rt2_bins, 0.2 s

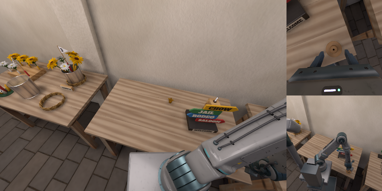R 133 -383 100, 26 -18 -95, -55 -84 1, 69. Base. Camera 2 149 804, 66 0 -75, -1 -100 0

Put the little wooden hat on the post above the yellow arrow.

0 132 128 109 128 128 128 118 128 128 128
